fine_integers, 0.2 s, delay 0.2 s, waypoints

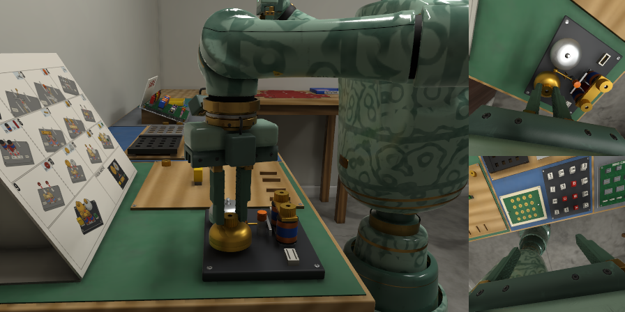R 332 -245 302, 0 0 -100, 0 -100 0, 110. L 465 436 60, 0 0 -100, -96 -28 0, 21. Base. Camera 488 893 266, -6 -96 -27, -100 6 1
33186,-24509,30185,-31413,4,24,11000,46501,43579,5988,-25125,18843,-20,2079,0,0,0

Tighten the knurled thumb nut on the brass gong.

33132,-24472,30229,-31414,4,9,11000,46491,43672,6034,-14442,27866,18,1589,-15,19,3
